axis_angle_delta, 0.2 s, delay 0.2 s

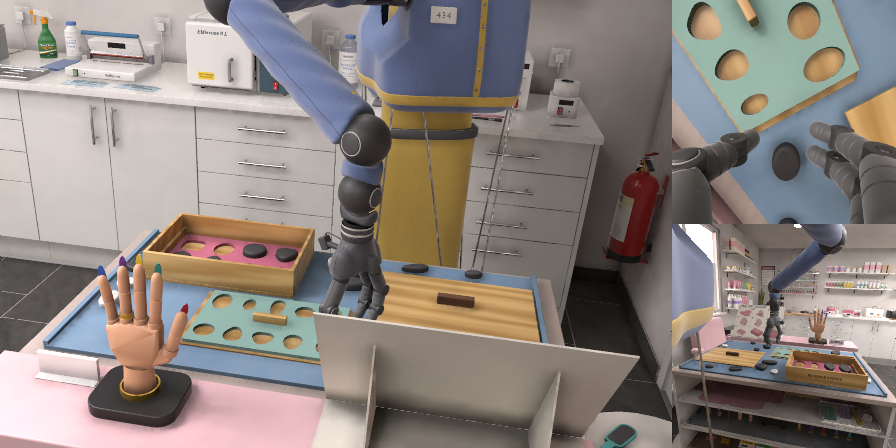R 834 -340 917, 0 1 -100, -67 75 1, 55, tips 0 -40 176, 15 38 178, -15 38 178. Base. Camera 1942 -504 1629, -90 10 -42, 9 99 5

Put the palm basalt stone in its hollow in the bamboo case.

position: 4.3 4.3 -1.1; rotation: -0.02 -0.21 0.98 3.1; gripper: 5.5; thumb: 0.0 0.0 0.0; index: 0.0 0.1 0.0; middle: 0.0 0.0 0.0
base: 0.0 0.0 0.0
